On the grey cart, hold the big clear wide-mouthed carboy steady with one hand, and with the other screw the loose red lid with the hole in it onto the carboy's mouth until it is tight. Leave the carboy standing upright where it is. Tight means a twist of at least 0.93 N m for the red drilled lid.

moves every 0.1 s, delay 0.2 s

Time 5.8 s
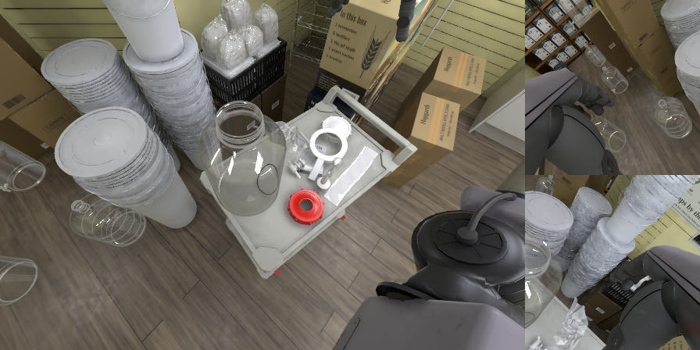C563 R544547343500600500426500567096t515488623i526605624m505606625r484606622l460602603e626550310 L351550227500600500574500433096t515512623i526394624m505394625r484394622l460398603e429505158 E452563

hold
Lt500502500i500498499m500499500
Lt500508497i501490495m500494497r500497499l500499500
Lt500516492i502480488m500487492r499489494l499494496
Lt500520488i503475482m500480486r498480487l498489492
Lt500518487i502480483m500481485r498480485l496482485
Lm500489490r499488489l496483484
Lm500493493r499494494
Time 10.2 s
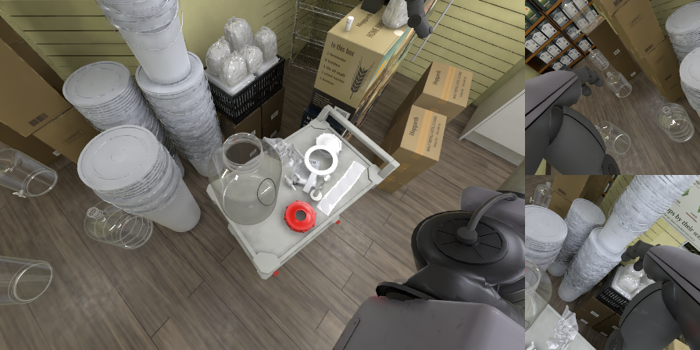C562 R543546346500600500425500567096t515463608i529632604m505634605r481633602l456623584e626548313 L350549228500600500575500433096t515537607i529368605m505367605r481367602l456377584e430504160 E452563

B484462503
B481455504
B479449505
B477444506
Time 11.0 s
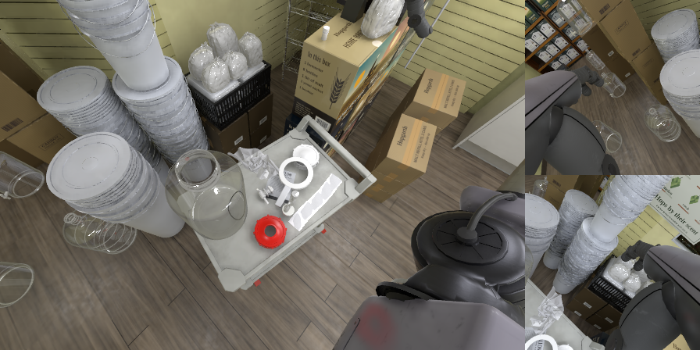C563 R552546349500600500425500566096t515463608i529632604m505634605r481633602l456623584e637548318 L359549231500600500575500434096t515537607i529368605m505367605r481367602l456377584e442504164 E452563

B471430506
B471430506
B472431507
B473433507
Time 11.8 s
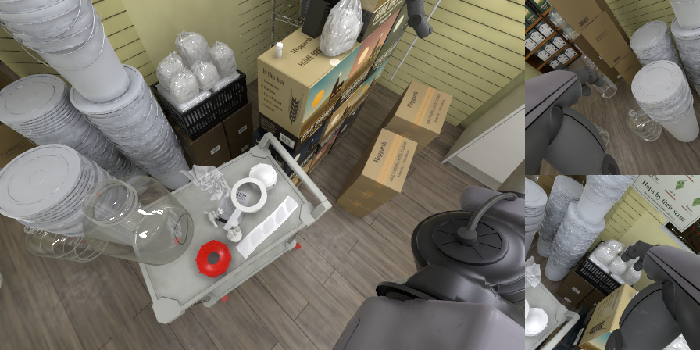C562 R542547349500600500425500566096t515463608i529632604m505634605r481633602l456623584e627549318 L350550232500600500575500434096t515537607i529368605m505367605r481367602l456377584e432505164 E452563

B479450504
B482456504
B485463504
B488470503
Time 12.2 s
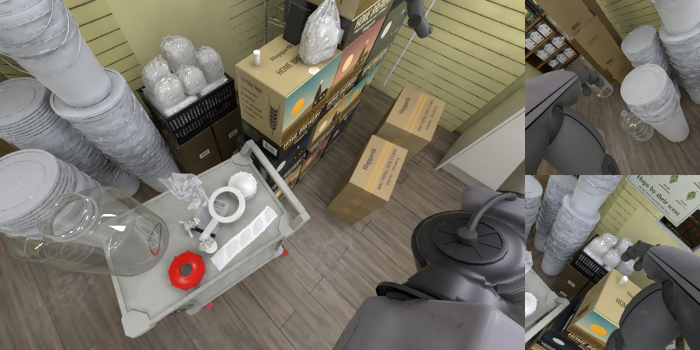C562 R545548347500600500425500566096t515463608i529632604m505634605r481633602l456623584e629550315 L353551228500600500575500434096t515537607i529368605m505367605r481367602l456377584e434506161 E452563

B490478502
B493485501
B497492501
hold
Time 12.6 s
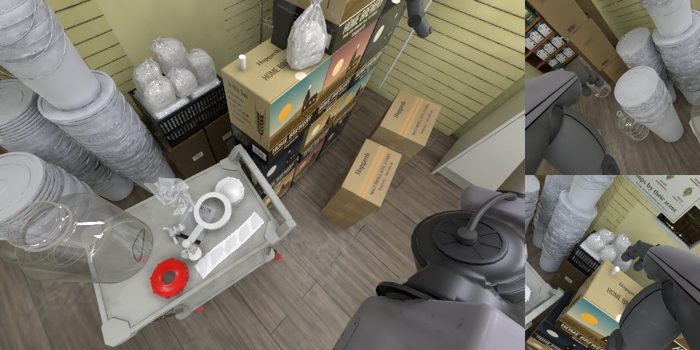C562 R543546346500600500426500567096t515463608i529632604m505634605r481633602l456623584e625548313 L350549229500600500574500433096t515537607i529368605m505367605r481367602l456377584e429504160 E452563

hold
hold
hold
hold
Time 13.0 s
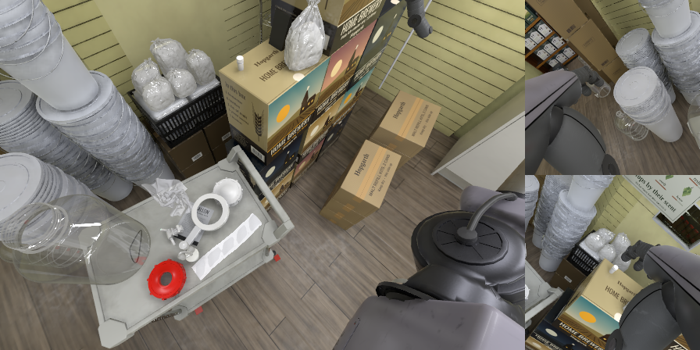C562 R541548344500600500425500566096t515463608i529632604m505634605r481633602l456623584e623550312 L350551224500600500575500434096t515537607i529368605m505367605r481367602l456377584e430506157 E452563

E509499
E530497
E562494
E596490
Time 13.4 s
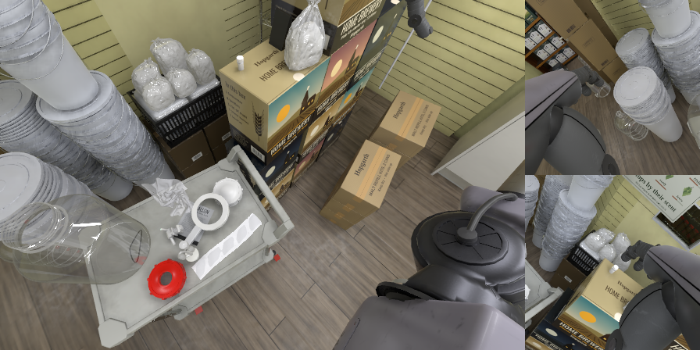C562 R541548344500600500425500566096t515463608i529632604m505634605r481633602l456623584e623550312 L350551224500600500575500434096t515537607i529368605m505367605r481367602l456377584e430506157 E453562

E625488
E645486
E652485
E646485
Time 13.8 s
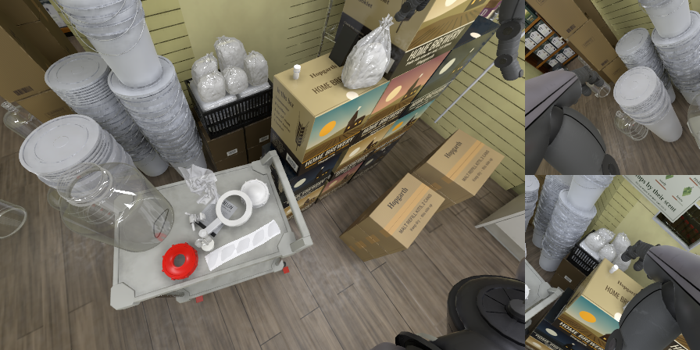C561 R568549327500600500445500583096t515463608i529632604m505634605r481633602l456623584e639551274 L352552262500600500555500417096t515537607i529368605m505367605r481367602l456377584e411507176 E475560

E626487
E597490
E560494
hold
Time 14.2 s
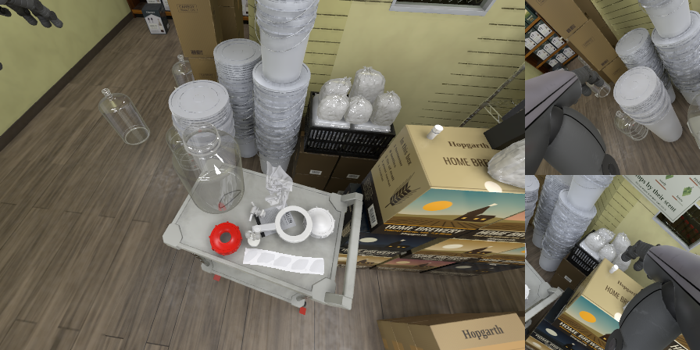C558 R612552272500600500504500600096t515463608i529632604m505634605r481633602l456623584e639554188 L399555346500600500496500400096t515537607i529368605m505367605r481367602l456377584e396510241 E509557

hold
hold
hold
hold
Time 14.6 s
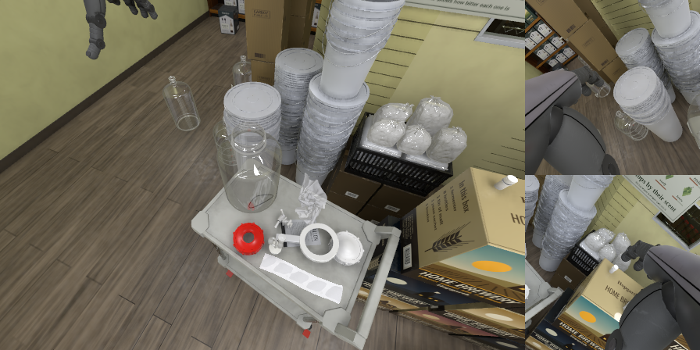C556 R615549237500600500531500595096t515463608i529632604m505634605r481633602l456623584e618551149 L430552365500600500469500405096t515537607i529368605m505367605r481367602l456377584e399507265 E518556

hold
R497505509501499504500t500499499i500499502m500498502r500499501l501498503 L501509501501503496500i500502502m500501502r500502501l501502503
R494510518502497509500t500502501i499495505m500495505r501495505l501495506 L501518501501507492500t500497502i499505505m500505505r501505505l501503504
R491515526503496513500t500506503i499492507m500492507r501492507l501495506 L501527501502510489500i499506505
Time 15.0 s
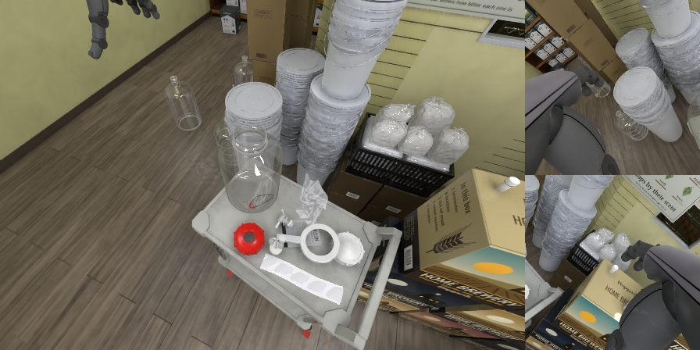C556 R615549236500600500531500595096t515463608i529632604m505633605r481633602l456623585e618551148 L431552366500600500468500405096t515537607i529368605m505367605r481367602l456377585e398507266 E518556

R489517530504496515500t500508507i499490508m500490508r501490509l501495505e518531532 L501531501504512487500t500496502i499505504m500505504r500504504
R487519533504496516500t500510508i499494504m500494504r501492506l501495505 L502535500505511485500t500498501i500502501m500501500r500503503
R485520535505495517500t500504505i499495504m500495504r501495504l501496504 L502537499505511484500t500494504i500504502m500502501
R484522534505495517500t500504503i499496504m500495504r500496503 L503540497505511484500t500499501i500500501m500500501r500501501
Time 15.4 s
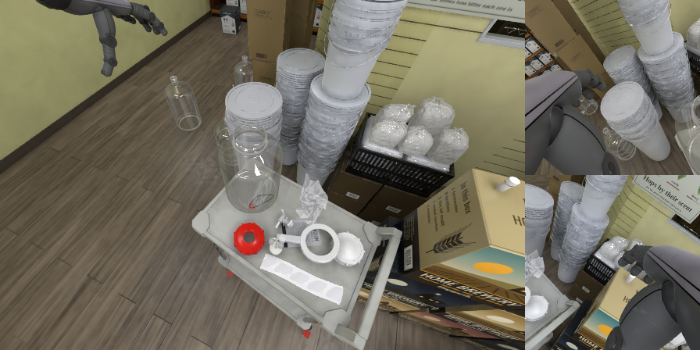C556 R610555247480598504526501597096t515470613i528623613m505624614r482624611l457616592e624561159 L432563366517599503455510411096t515534609i528374610m505372610r482372607l456380588e387516267 E518556

R483523535505496517500 L505543494505511485500t500496503i500502501m500501501
R480524538506496516500t500501501i500499500m500499500 L506543492505511486500t500502499i500499500m500501501
R478525539507496515500t500508503i500496501m500498500 L506540491505511488500
R477528538507496514500t500499499i500499500m500500501 L506541489505510489500
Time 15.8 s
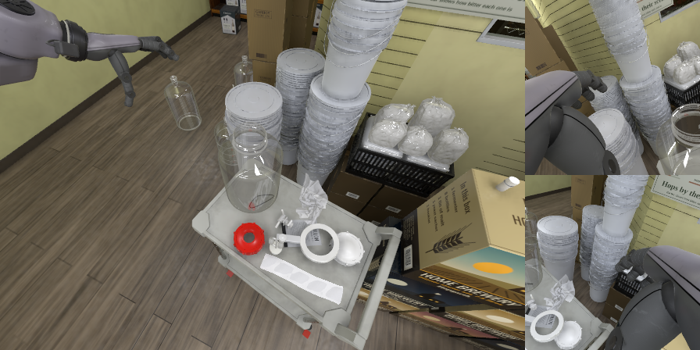C556 R603565262457590508519500598096t515475617i527619617m505619618r483619614l458613595e626572169 L435580365538592505446527420096t515530612i528376611m505373611r482374608l456380588e378529269 E518556

R476529537507496513500t500498499i500499501m500500501 L507540488506509490500
R475529537507496511500t500503501i500496502m500498501 L506539487508507490500
R475528535506497508500t500499499i500501500m500500499 L505537485509505492500
R473528535504498506500t500499499i500501500 L505539480509504493500
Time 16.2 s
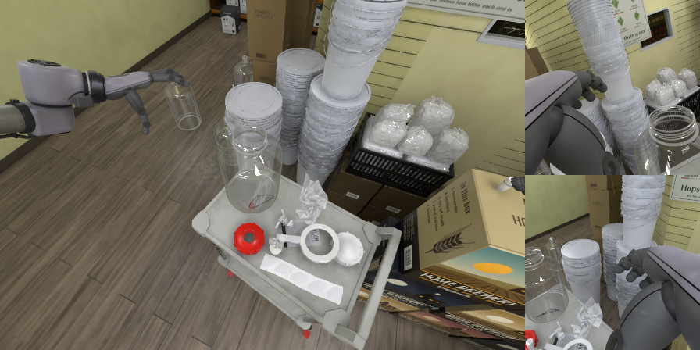C556 R592576278440579513513494599096t515475618i527617617m505618618r483618615l458613595e624594184 L438596360552585506441541431096t515533610i528375611m505374612r482374608l456380588e374539271 E518556

R471527536503498505500m500501500 L506540476509503495500
R471523536502498504500 L508540470509501497500
R471521537501499503500 L510540463509500498500
R469520538501499502500 L510539458508500500500
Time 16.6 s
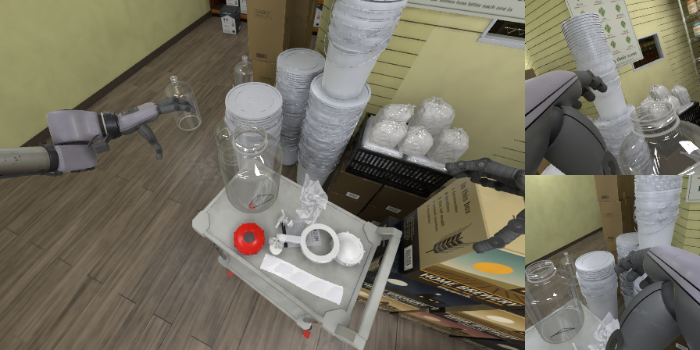C556 R581586293432572515510489599096t515476617i527617617m505618618r483618615l458613595e609618207 L441612352561578513442555440096t515533610i528375611m505374612r482374608l456380588e368548269 E518556

R468519538500499502500 L511537456507500502500
R469519537500499502500 L512535457506500503500
R469519538500498501500 L515535456506499504500e480575451
R469519536501498501500 L517534458505499505500e490591443
